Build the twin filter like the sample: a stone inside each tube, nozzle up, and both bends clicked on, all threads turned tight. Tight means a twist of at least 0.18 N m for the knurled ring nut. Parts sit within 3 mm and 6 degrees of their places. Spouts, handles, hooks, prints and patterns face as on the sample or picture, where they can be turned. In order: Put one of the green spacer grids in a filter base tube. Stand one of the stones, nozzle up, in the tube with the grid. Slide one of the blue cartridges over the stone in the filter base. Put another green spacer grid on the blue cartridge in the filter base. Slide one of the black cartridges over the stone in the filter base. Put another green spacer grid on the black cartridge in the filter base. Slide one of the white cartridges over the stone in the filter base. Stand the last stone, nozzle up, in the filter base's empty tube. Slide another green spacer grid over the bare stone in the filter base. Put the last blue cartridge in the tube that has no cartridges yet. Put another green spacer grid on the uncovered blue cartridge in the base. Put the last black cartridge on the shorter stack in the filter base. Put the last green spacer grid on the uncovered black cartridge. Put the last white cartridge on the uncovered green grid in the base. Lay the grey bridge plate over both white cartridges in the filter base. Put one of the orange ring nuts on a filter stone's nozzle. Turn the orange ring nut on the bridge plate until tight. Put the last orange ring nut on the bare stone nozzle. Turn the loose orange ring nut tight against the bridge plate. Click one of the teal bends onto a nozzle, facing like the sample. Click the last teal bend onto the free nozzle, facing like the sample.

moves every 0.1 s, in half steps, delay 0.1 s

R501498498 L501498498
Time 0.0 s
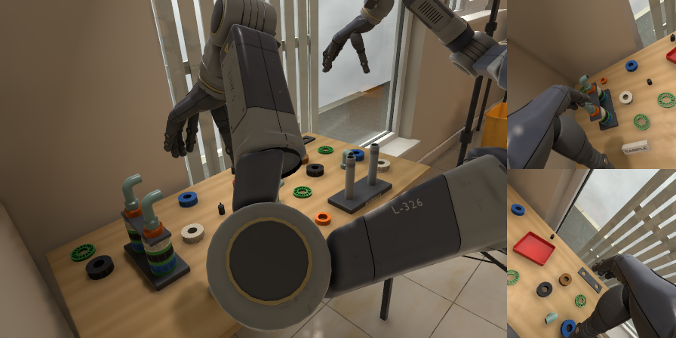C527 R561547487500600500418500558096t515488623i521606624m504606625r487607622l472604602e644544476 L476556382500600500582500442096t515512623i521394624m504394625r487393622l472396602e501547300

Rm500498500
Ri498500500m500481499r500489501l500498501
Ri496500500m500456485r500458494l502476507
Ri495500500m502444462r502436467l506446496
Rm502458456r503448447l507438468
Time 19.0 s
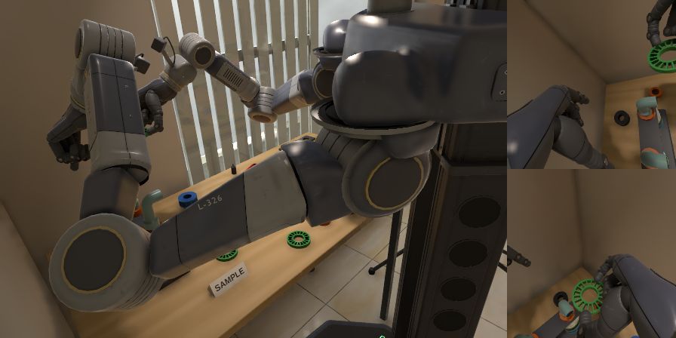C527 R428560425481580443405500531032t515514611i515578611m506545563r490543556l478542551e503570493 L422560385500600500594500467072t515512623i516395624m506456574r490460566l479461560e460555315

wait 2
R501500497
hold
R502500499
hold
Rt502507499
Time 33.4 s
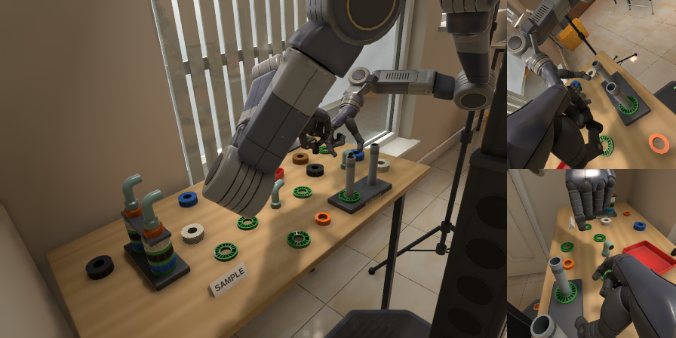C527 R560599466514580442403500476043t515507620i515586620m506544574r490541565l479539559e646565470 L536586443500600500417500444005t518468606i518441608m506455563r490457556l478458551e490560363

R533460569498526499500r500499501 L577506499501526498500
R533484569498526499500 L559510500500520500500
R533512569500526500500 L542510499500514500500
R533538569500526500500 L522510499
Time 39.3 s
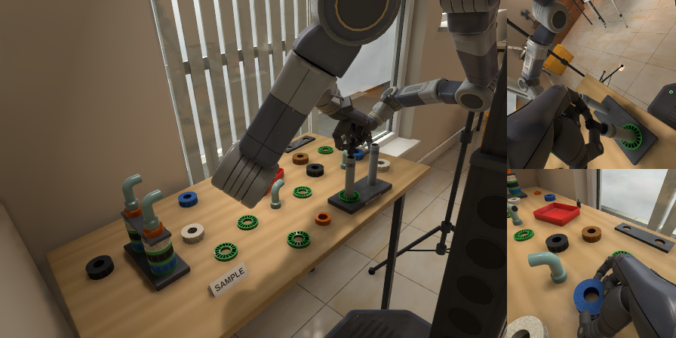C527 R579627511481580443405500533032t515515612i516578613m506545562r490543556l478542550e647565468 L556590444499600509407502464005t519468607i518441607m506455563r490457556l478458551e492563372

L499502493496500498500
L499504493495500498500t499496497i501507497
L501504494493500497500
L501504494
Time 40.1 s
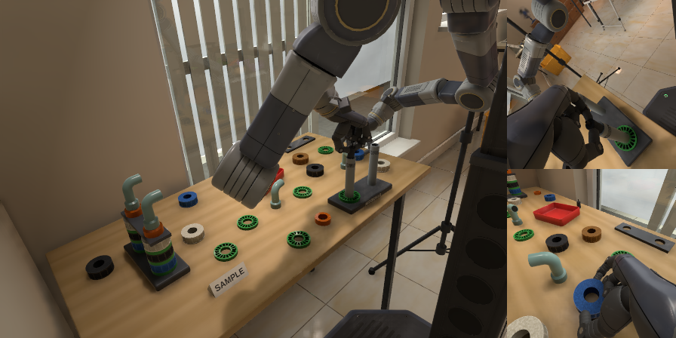C527 R579627511481580443405500533032t515515612i516578613m506545562r490543556l478542550e647565468 L556591443501600504407502464005t518468607i518441608m506455563r490457556l478458551e492563372

L499508497t499497497
hold
hold
hold
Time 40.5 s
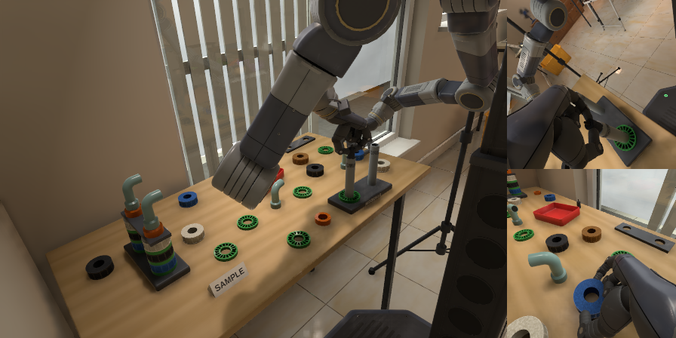C527 R579627511481580443405500533032t515515612i516578613m506545562r490543556l478542550e647565468 L556592443501600504407502464005t518468606i518441608m506455563r490457556l478458551e492563371

L501500498
L501496498
L501492498
L499486497
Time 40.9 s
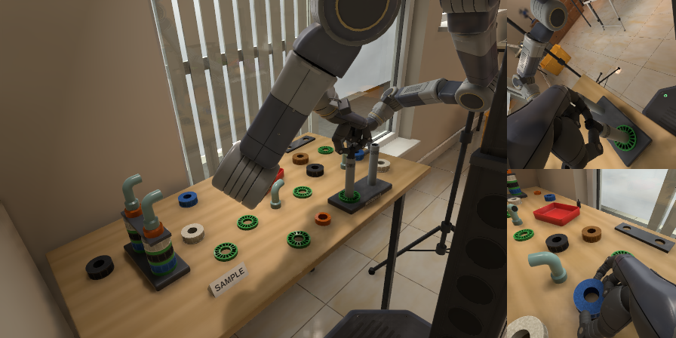C527 R579627511481580443405500533032t515515612i516578613m506545562r490543556l478542550e647565468 L556592443501600504407502464005t518468606i518441608m506455563r490457556l478458551e492563372

L500488496
L502492496
hold
hold
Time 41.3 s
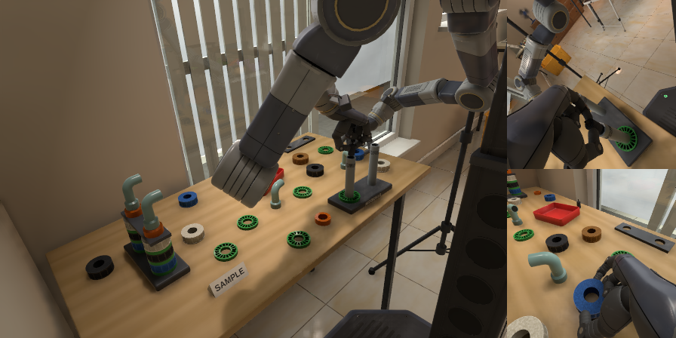C527 R579627511481580443405500533032t515515612i516578613m506545562r490543556l478542550e647565468 L556590443501600504407502464005t518468606i518441608m506455563r490457556l478458551e492563372

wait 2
L499502497
L499504497
L501506498
L501508498
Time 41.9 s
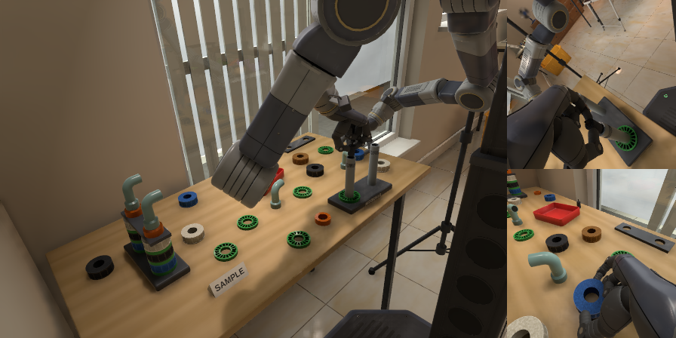C527 R579627511481580443405500533032t515515612i516578613m506545562r490543556l478542550e647565468 L556590443501600504407502464005t518468606i518441608m506455563r490457556l478458551e492563372

L502510496
L500510496
L499506497
hold
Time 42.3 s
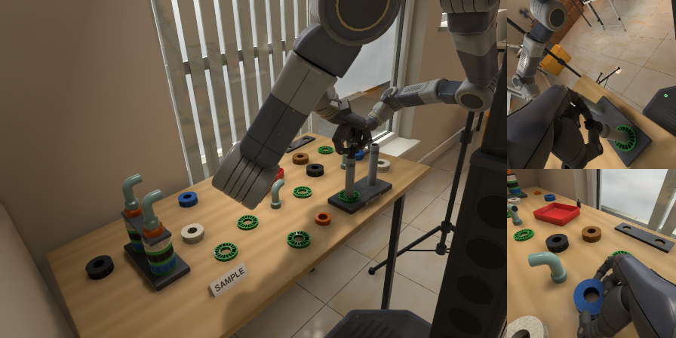C527 R579627511481580443405500533032t515515612i516578613m506545562r490543556l478542550e647565468 L556592443501600504407502464005t518468606i518441608m506455563r490457556l478458551e492563371

hold
L501500498
L501496498
L499492497
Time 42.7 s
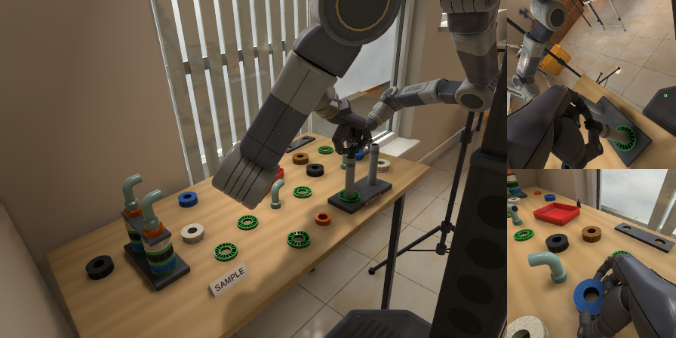C527 R579627511481580443405500533032t515515612i516578613m506545562r490543556l478542550e647565468 L556592443501600504407502464005t518468606i518441608m506455563r490457556l478458551e492563371

L499488497
L501488498
L502492496
hold
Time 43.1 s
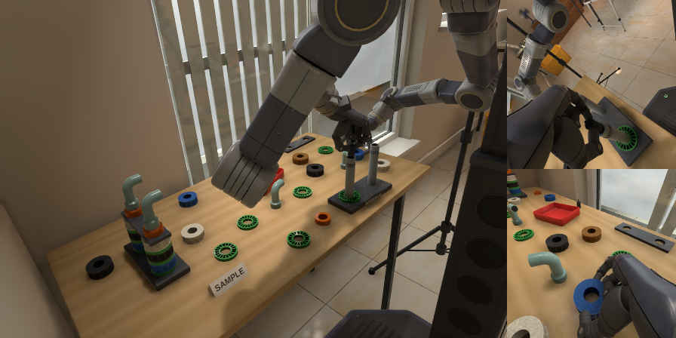C527 R579627511481580443405500533032t515515612i516578613m506545562r490543556l478542550e647565468 L556590443501600504407502464005t518468606i518441608m506455563r490457556l478458551e492563372

L499498497
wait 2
L501500498
L500502500
L500504500
hold
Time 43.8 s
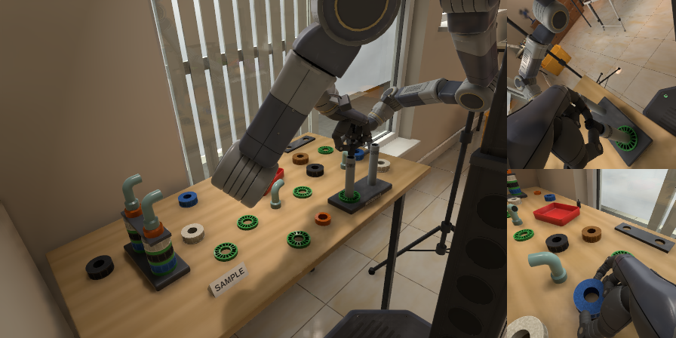C527 R579627511481580443405500533032t515515612i516578613m506545562r490543556l478542550e647565468 L556590443501600504407502464005t518468606i518441608m506455563r490457556l478458551e492563372

L501502498
L501504498
L501506498
L499506497
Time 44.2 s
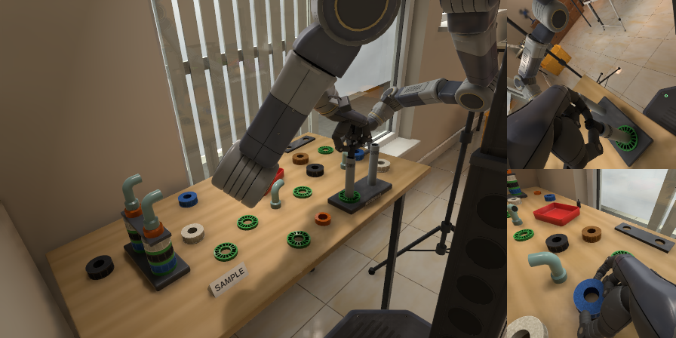C527 R579627511481580443405500533032t515515612i516578613m506545562r490543556l478542550e647565468 L556591443501600504407502464005t518468606i518441608m506455563r490457556l478458551e492563372

L499508497
L501506498
L501504498
hold
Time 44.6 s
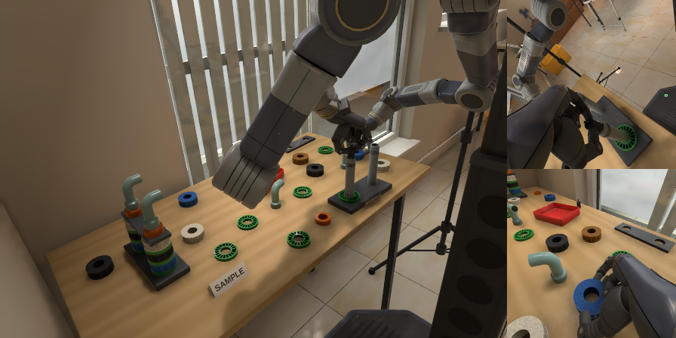C527 R579627511481580443405500533032t515515612i516578613m506545562r490543556l478542550e647565468 L556592443501600504407502464005t518468606i518441608m506455563r490457556l478458551e492563372

hold
L500492496
L500480496
L501464498
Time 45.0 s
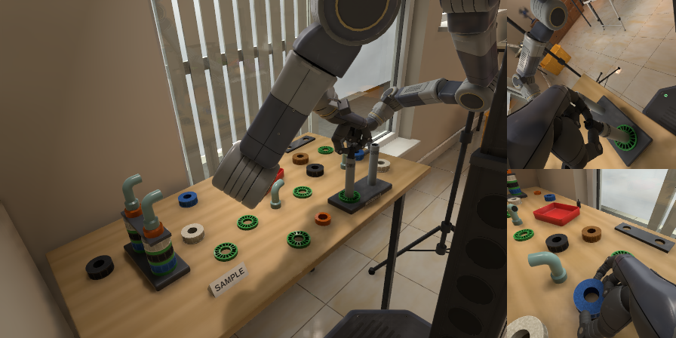C527 R579627511481580443405500533032t515515612i516578613m506545562r490543556l478542550e647565468 L556592443501600504407502464005t518468606i518440608m506455563r490457556l478458551e492563372

L501456498
L502462496
L501474498
L501486498
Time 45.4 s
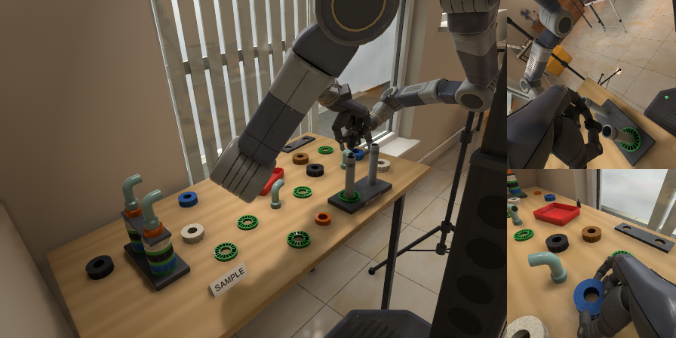C527 R579627511481580443405500533032t515515612i516578613m506545562r490543556l478542550e647565468 L556584443501600504407502464005t518468606i518441608m506455563r490457556l478458551e491562376

hold
hold
hold
L499502497
L499506497
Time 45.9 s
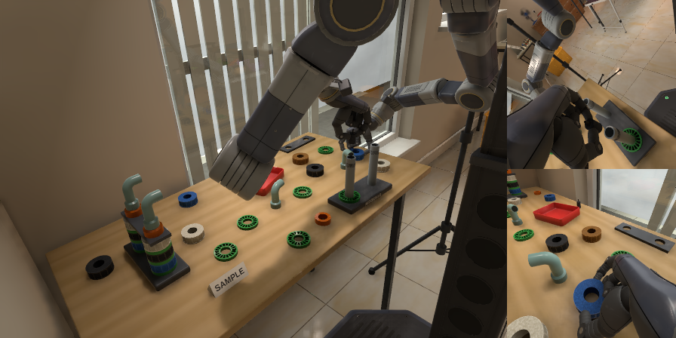C527 R579627511481580443405500533032t515515612i516578613m506545562r490543556l478542550e647565468 L556582443501600504407502464005t518468606i518441608m506455563r490457556l478458551e490562377

L499510497
L499514497
L500516496
L500516496
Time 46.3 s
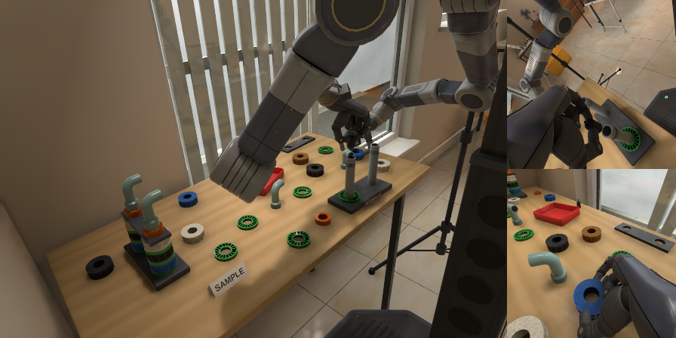C527 R579627511481580443405500533032t515515612i516578613m506545562r490543556l478542550e647565468 L556585443501600504407502464005t518468606i518441608m506455563r490457556l478458551e491563375

L500516496
L499516497
L499514497
L499514497
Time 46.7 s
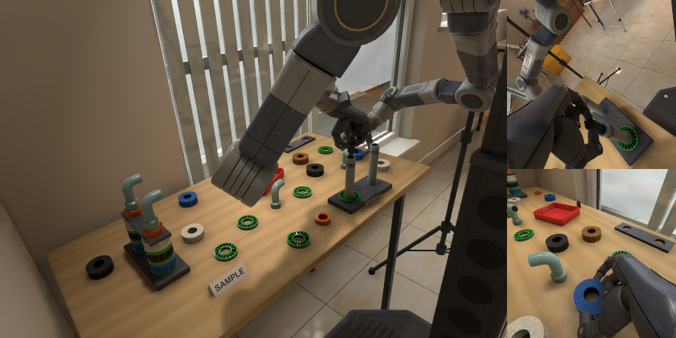C527 R579627511481580443405500533032t515515612i516578613m506545562r490543556l478542550e647565468 L556588443501600504407502464005t518468606i518441608m506455563r490457556l478458551e492563373

L502510496
L501506498
hold
L499502497
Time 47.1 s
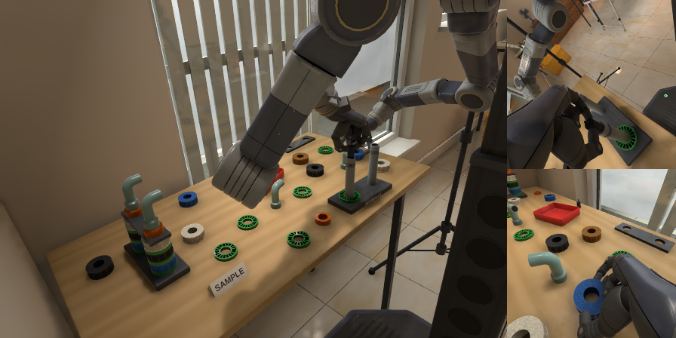C527 R579627511481580443405500533032t515515612i516578613m506545562r490543556l478542550e647565468 L556591443501600504407502464005t518468606i518441608m506455563r490457556l478458551e492563372

L500506496
L502508496
L501506498
L499506497
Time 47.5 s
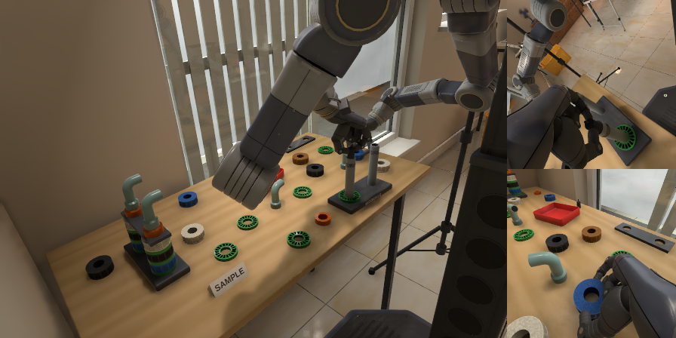C527 R579627511481580443405500533032t515515612i516578613m506545562r490543556l478542550e647565468 L556592443501600504407502464005t518468606i518441608m506455563r490457556l478458551e492563371

hold
Lt499498499i502507497
hold
hold
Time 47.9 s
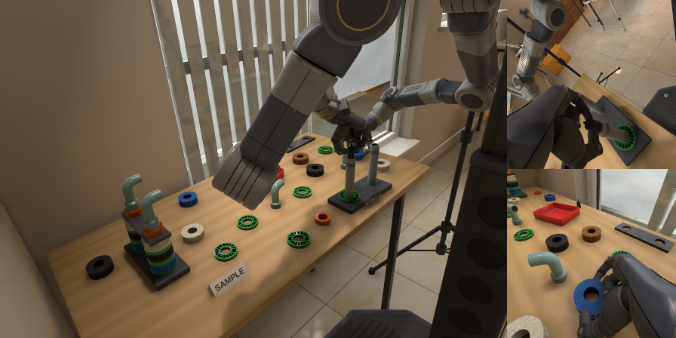C527 R579627511481580443405500533032t515515612i516578613m506545562r490543556l478542550e647565468 L555592443501600504407502464005t518468606i518441608m506455563r490457556l478458551e492563371

L501496498
L501492498
L499488497
L499486497
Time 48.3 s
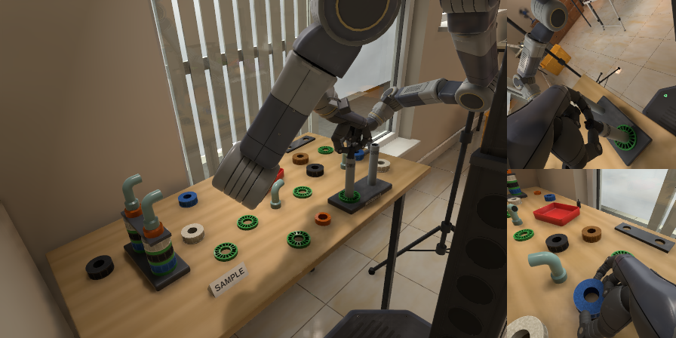C527 R579627511481580443405500533032t515515612i516578613m506545562r490543556l478542550e647565468 L556591443501600504407502464005t517468607i520441608m506455563r490457556l478458551e492563371

hold
hold
hold
L503500499
L504500502
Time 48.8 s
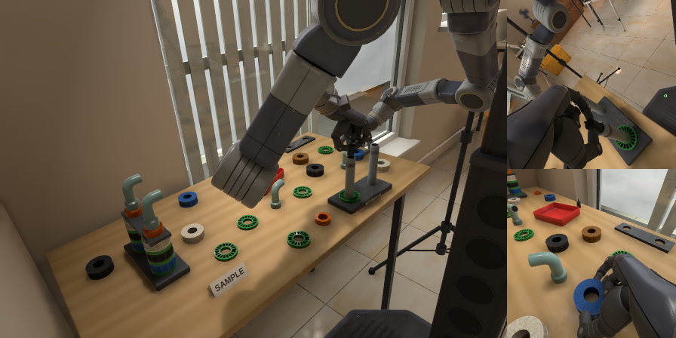C527 R579627511481580443405500533032t515515612i516578613m506545562r490543556l478542550e647565468 L555590443501600504407502464005t517468607i520441608m506455563r490457556l478458551e492563372

L503502503502500501500
L502504501
L503502499t501497498i500507497
L501502498
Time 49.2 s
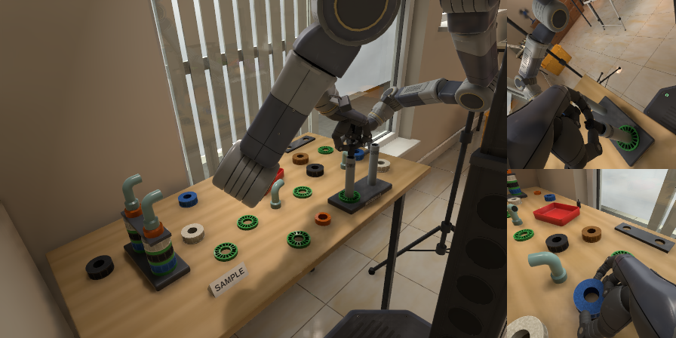C527 R579627511481580443405500533032t515515612i516578613m506545562r490543556l478542550e647565468 L556590444500600505407502464005t517468607i520441608m506455563r490457556l478458551e492563373

L499504497
L499508497
L501508498
L501506498
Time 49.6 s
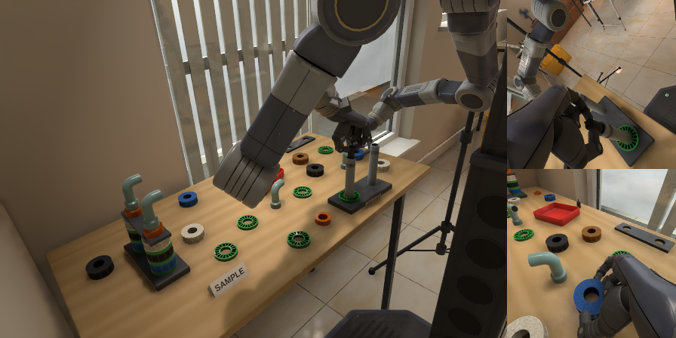C527 R579627511481580443405500533032t515515612i516578613m506545562r490543556l478542550e647565468 L556591444500600505407502464005t518468607i518441608m506455563r490457556l478458551e492564372

hold
hold
L499500497
hold
hold
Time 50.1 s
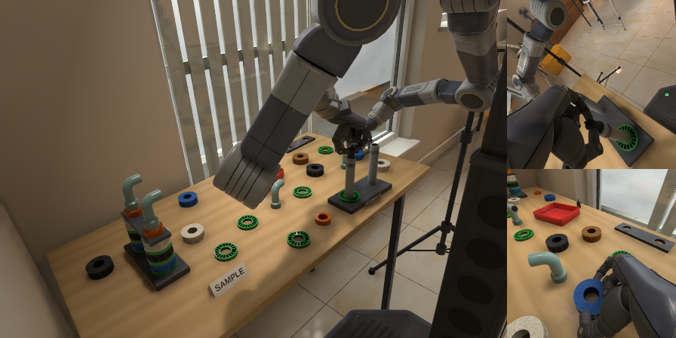C527 R579627511481580443405500533032t515515612i516578613m506545562r490543556l478542550e647565468 L556593444500600505407502464005t518468607i518441608m506455563r490457556l478458551e492564372

L501504498
L501508498t500498498i501505497
L501510498t500499499i500502499
L501510498t500501500i500499500
R501490498 L500506496t500503500i500498500
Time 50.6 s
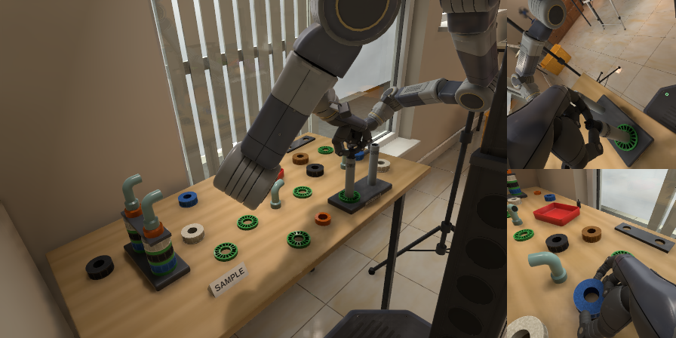C527 R579627511481580443405500533032t515515612i516578613m506545562r490543556l478542550e647565468 L556594444500600505407502464005t518468607i518441608m506455563r490457556l478458551e493564372

R499480497 Lt500504500i500497500
R499464493500496500500e514492504 Lt500505500i500496500
R497448488500492500500e517488505 L501498498t499507501i499491500m500501505r500502504l500501504
R494430480500486500500e516486507 L501490498t499504500m500502507r500501504l500501503
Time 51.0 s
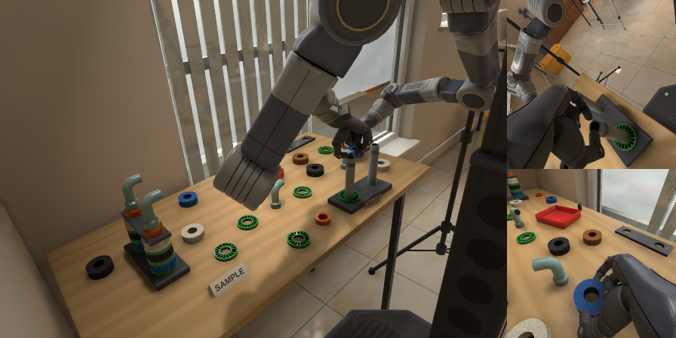C527 R578622510481580443405500531032t515515612i516578613m506545562r490543556l478542550e648565468 L556595444500600505407502464011t518472607i518437608m506455563r490457556l478458551e493564371

R489416471500480500500e517486512 L498480495m500502507r500502507l501502506
R487408466500476500500e517482521 L493464490496500498500m500500506l501500503
R486408463499474502500e515480526 L489448486493500497500t499503499i499496499m500500505r500500504l500500503
R484414456499474502500e509480528 L480434480491500496500t498511504i498489504r500500502l500500502
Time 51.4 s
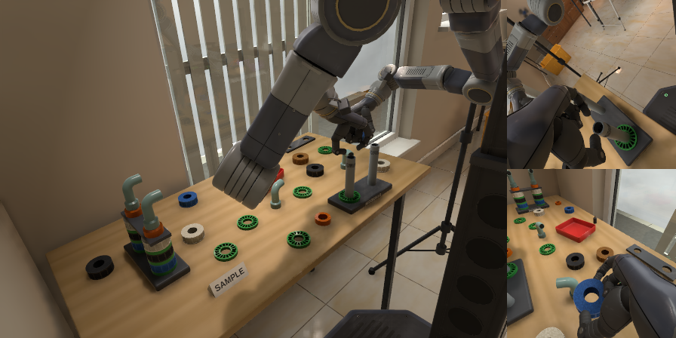C527 R577607506488580442402500520032t515515612i516578613m506545562r490543556l478542550e652561470 L556592443501600504407502464018t517476607i517430608m506457570r490459562l478460556e492563372

R481424448498474499500 L473426473486502496500t497515511i498485512r500500502
R476442435498472499500 L464436467481502494500t499512511
R474460425499472502500 L460458463479500493500t499507508i500494507r500500502l501500501
R470478415499472502500 L456488461479500493500t500502503
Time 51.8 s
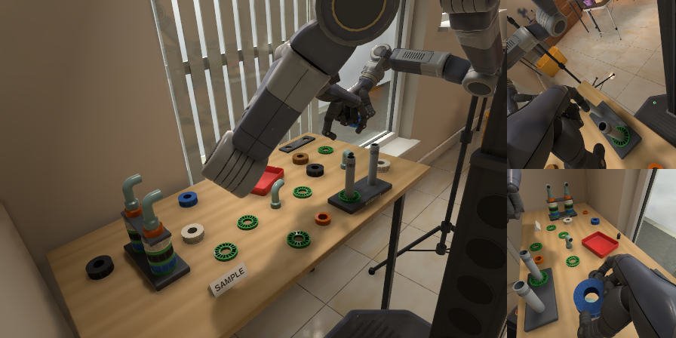C527 R573589493502580440400501497032t515515612i516578613m506545562r490543555l478542550e653558475 L550576437505600493406502465039t515490616i515415618m506457574r490459565l478460558e487559376

R468492405500474500500e484510502 L457516459479500493500t499501501
R467498402500474500500e481510503 L455544458479500493500t500501500l500501501
R468498400500474500500e474512504 L455566458478500495500
R466498400500472500500e468514508 L454576460476502494500
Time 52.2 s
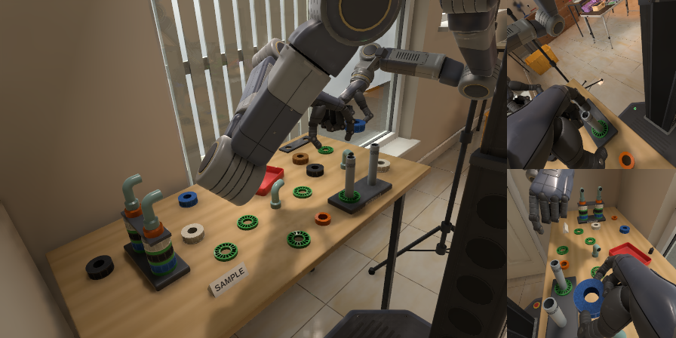C527 R566586474514580442403500476032t515515612i516578613m506545562r490543555l478542550e650560476 L540578428510597478407502464042t514493619i515414620m506457574r490459566l479461559e487559366

R467500402499474502500e462514512 L454578460479502493500
R470504410497476501500e461514509 L454578460479500493500
R474506421500480500500 L455578458479500493500
R481508439500484500500 L455578458480500496500
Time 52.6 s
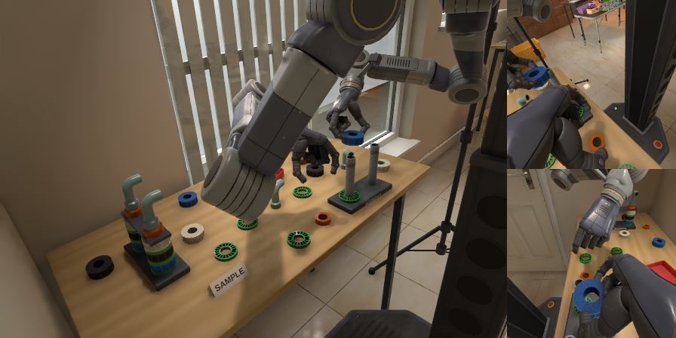C527 R560586455525580445409500459032t515515612i516578613m506545562r490543555l478542550e642563478 L531593420515592464406501465043t515493619i515414620m506457574r490459566l478461560e490559357

R488510458500488500500 L458574462480500496500
R494512478 L463564466483500495500
R500510491 L471554472486500496500
R501504498499500502500 L480538480490500498500
